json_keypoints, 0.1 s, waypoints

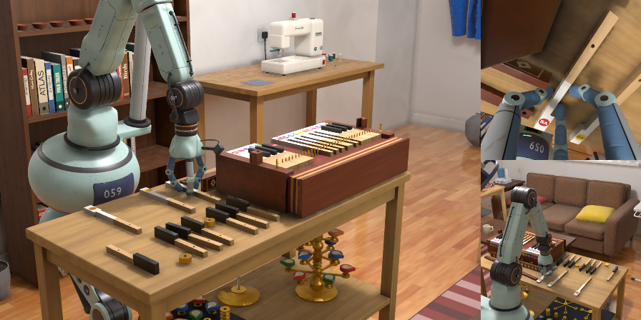R 326 26 17, 0 0 -100, -5 -100 0, 30, tips 0 -23 147, 20 12 147, -19 11 146. Base. Camera 1543 -1056 602, -66 69 -30, 73 69 -1
{"arm": {"points": [326.5, 26.6, 137.4, 327.4, 50.9, 17.3, 324.8, 1.4, 17.4], "thumb": [0.0, -23.0, 146.6], "index": [20.0, 11.8, 147.0], "middle": [-19.3, 10.9, 146.4]}, "base": [0.0, 0.0, 0.000]}

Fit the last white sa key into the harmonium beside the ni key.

{"arm": {"points": [326.5, 26.5, 137.3, 327.4, 51.2, 17.2, 324.7, 0.9, 17.4], "index": [19.9, 11.7, 147.0], "middle": [-19.2, 10.8, 146.4]}, "base": [0.0, 0.3, 0.000]}
